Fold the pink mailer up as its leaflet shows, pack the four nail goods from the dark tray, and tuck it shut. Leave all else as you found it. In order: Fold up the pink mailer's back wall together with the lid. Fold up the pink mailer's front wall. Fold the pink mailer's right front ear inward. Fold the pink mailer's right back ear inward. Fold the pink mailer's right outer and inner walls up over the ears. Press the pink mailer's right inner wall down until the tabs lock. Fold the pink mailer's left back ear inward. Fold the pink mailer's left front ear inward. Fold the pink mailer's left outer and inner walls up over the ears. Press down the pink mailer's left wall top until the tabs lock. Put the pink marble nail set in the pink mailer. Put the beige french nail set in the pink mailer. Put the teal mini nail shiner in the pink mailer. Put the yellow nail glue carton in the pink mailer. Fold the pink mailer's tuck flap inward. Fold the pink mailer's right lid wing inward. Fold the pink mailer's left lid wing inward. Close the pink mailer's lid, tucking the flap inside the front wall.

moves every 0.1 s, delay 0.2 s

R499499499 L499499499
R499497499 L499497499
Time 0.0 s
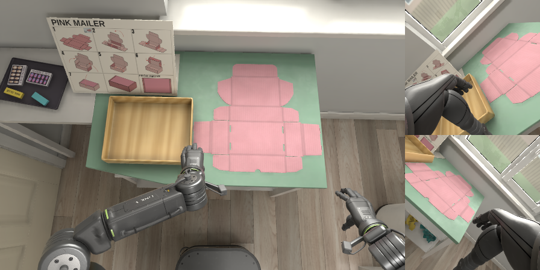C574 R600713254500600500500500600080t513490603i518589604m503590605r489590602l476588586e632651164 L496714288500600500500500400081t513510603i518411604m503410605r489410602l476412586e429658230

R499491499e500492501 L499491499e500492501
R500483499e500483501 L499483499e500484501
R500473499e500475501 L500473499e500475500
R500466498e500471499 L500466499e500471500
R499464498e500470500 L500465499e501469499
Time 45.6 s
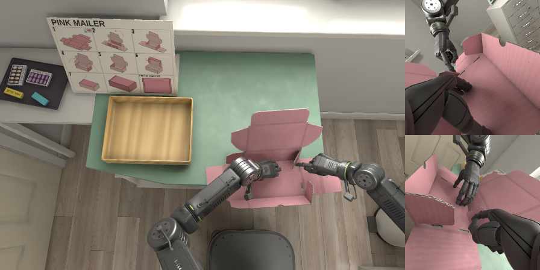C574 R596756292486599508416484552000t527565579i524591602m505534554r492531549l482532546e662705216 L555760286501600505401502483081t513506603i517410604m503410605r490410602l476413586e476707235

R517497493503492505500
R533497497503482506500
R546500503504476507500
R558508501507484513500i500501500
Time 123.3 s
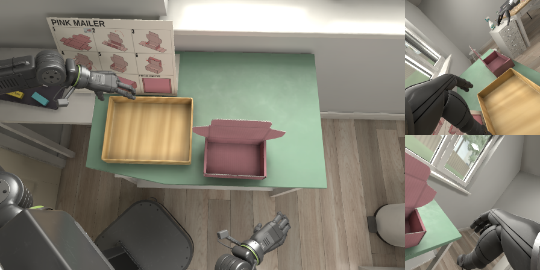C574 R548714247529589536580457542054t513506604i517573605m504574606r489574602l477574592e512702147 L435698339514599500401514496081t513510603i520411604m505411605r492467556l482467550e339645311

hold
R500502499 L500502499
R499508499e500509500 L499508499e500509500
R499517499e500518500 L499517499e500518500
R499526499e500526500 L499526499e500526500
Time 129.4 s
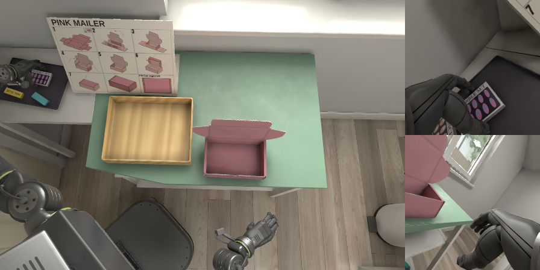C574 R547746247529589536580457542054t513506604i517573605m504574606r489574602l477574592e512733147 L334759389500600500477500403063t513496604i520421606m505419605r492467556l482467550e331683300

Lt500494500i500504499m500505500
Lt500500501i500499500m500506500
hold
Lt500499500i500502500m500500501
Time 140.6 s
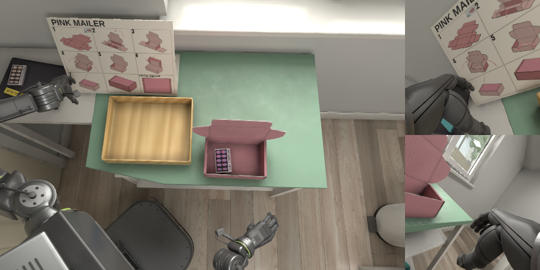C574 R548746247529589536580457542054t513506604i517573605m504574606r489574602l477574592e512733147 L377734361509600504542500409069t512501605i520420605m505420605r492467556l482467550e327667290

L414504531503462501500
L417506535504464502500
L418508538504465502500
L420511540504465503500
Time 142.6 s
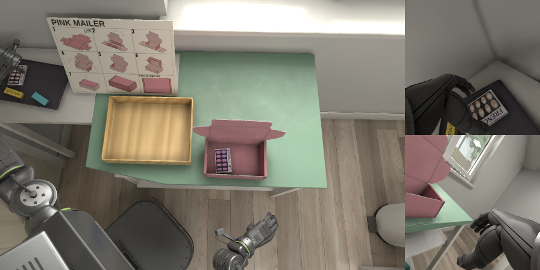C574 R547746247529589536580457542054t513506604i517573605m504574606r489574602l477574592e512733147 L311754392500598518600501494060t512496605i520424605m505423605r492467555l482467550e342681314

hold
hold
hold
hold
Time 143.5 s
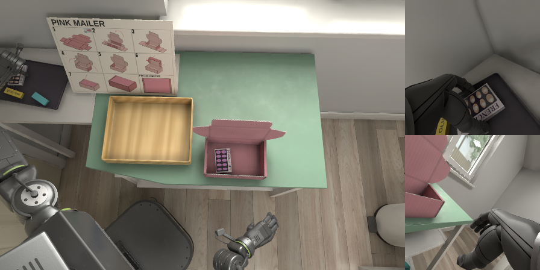C574 R548746247529589536580457542054t513506604i517573605m504574606r489574602l477574592e512733147 L311759392500598517600501494058t512496605i520427605m506424604r492466556l482467550e344683315

hold
Li500499500
Lm500505500
hold
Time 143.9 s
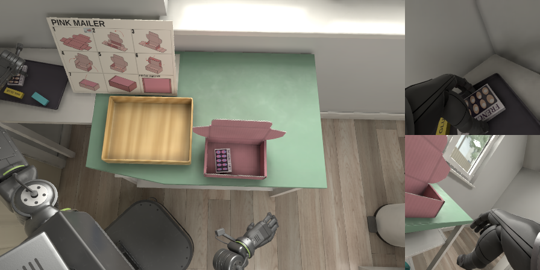C574 R548746247529589536580457542054t513506604i517573605m504574606r489574602l477574592e512733147 L310759392500598517600501494058t512497605i520427605m506425605r492466556l482467550e344683315

Lm500505500
hold
Lm499505500
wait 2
Lt500497500i500502500m499501500
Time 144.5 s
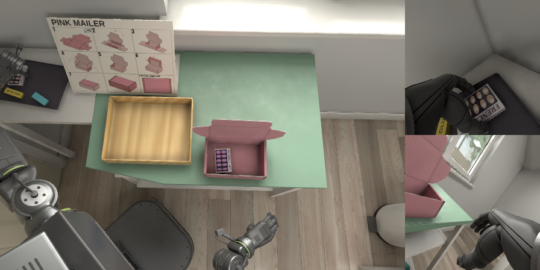C574 R548746247529589536580457542054t513506604i517573605m504574606r489574602l477574592e512733147 L310759392500598517600501494057t512497605i520427605m506427605r492466556l482467550e344683315

Lt501488500i499506500m500505500r500500498l500499499
Lt501480499i499510500m500509500l501500498
L501501499500500499500t501479498i499511499m500511499r500500497
Lt501479497i499512499m499513498l501500498
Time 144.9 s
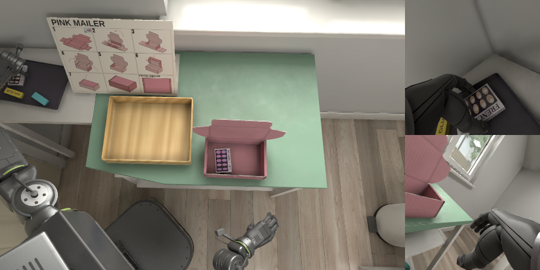C574 R548746247529589536580457542054t513506604i517573605m504574606r489574602l477574592e512733147 L311759392500598517600501494054t513494605i520428605m506428605r492466554l482467549e344683315

Lt501479498i499513499r500500498l500500498
Lr500500498l500500498
Lr500500498l500500498
L501497499
L500492499i500511499r500500498l500500498
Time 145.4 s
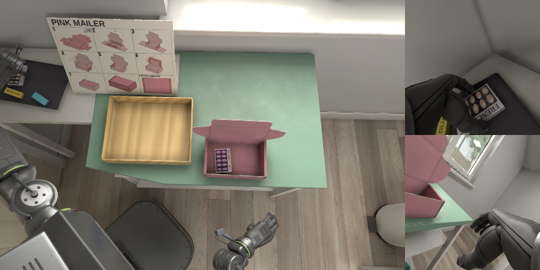C574 R548746247529589536580457542054t513506604i517573605m504574606r489574602l477574592e512733147 L311759392500598517600501494053t512494605i520429605m505429604r492466551l483467546e344683315

L506477495499506499500
L514456487499516500500e468478464
L519449484499521501500r499499498l500499499e465476458
L515459486500517501500e474482467
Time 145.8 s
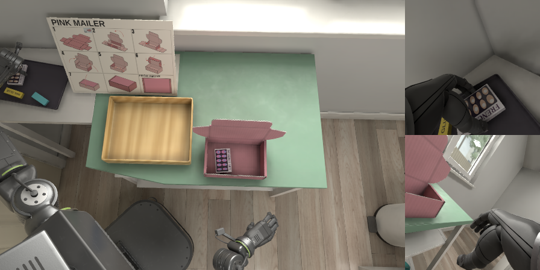C574 R547746247529589536580457542054t513506604i517573605m504574606r489574602l477574592e512733147 L312754391502599516599500489053t512495605i520429605m505429604r492466549l482467544e340679312

hold
hold
hold
hold
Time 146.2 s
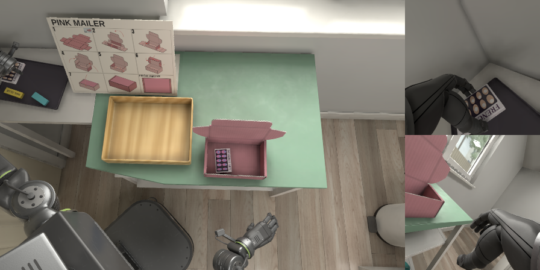C574 R547746247529589536580457542054t513506604i517573605m504574606r489574602l477574592e512733147 L316744388503599516597501474053t512495605i520430605m505429604r491465548l482466543e334675304

L500498498500500499500
hold
hold
hold
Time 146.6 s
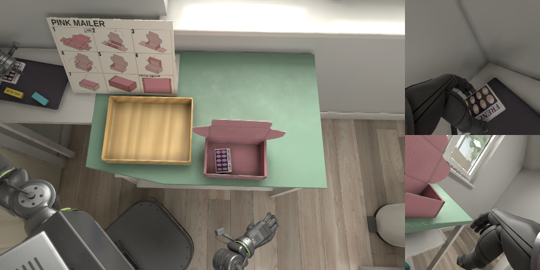C574 R547746247529589536580457542054t513506604i517573605m504574606r489574602l477574592e512733147 L316744388503599515597501474053t512495605i520430605m505429604r491465548l482466543e333675303

L523490486499510500500
L546481474499520501500
L566475462498528501500
L576476458498530501500
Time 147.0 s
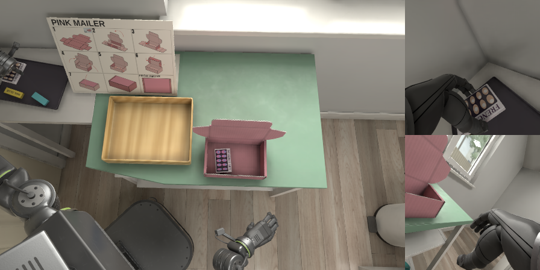C574 R547746247529589536580457542054t513506604i517573605m504574606r489574602l477574592e512733147 L321743386505599514594500467053t512495605i520430605m505429604r491465548l482466543e331673300

L581480458498530501500
L583485460497529501500e493490480
L585489463497531501500e496495488
L587492466497535501500
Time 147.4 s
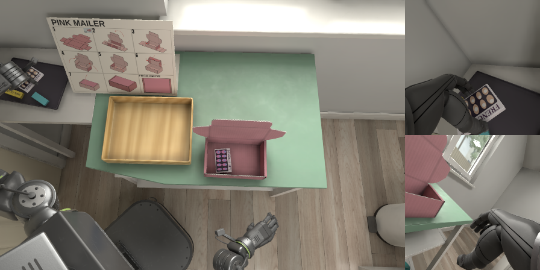C574 R547746247529589536580457542054t513506604i517573605m504574606r489574602l477574592e512733147 L345736373506599511580502440053t512495605i520430605m505429604r491465548l482466543e327667290

L589494470498539501500
L590496473498543502500
L591497476498545503500
L592498477498547503500
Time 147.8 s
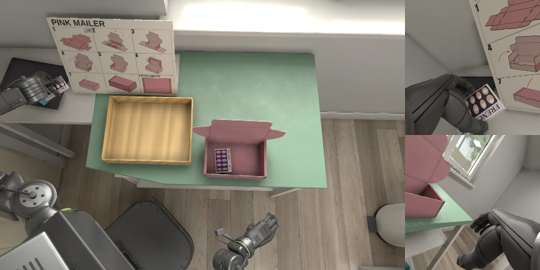C574 R547746247529589536580457542054t513506604i517573605m504574606r489574602l477574592e512733147 L371734363507600506551502414053t512495605i520430605m505429604r491465548l482466543e327667290

L592498478498547503500
L592499476498547503500
L591499473499548503500
L590499470500548502500
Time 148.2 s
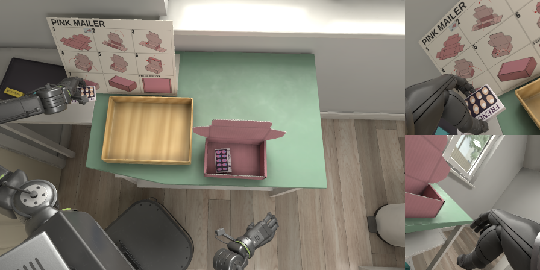C574 R548746247529589536580457542054t513506604i517573605m504574606r489574602l477574592e512733147 L399733356505600501504501400053t512495605i520430605m505429604r491465548l482466543e332669300

L588500465501548502500
L586500461502548502500
L584501456502547502500
L583501453502547502500
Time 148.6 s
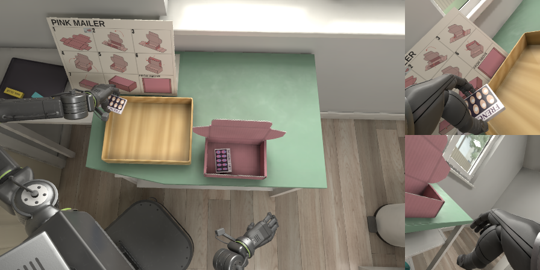C574 R548746247529589536580457542054t513506604i517573605m504574606r489574602l477574592e512733147 L426734346501600500455500411053t512495605i520430605m505429604r491465548l482466543e341676313

L581502450502547502500e555531540
L580502448502547502500
L575502443501543501500
L571502438500538500500
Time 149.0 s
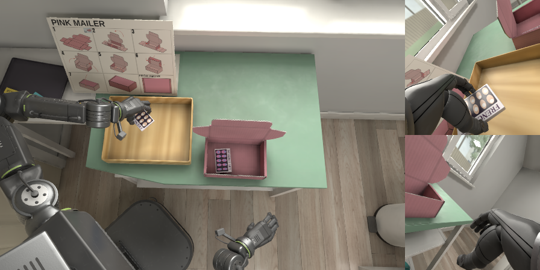C574 R548746247529589536580457542054t513506604i517573605m504574606r489574602l477574592e512733147 L451734332499600502418500443053t512495605i520430605m505429604r491465548l482466543e357686325

L566503433499533499500t501477497i498511499m500511499r500499499l500499499
L565503433498530499500e577523517
L570504443498528499500
L577503457498525499500
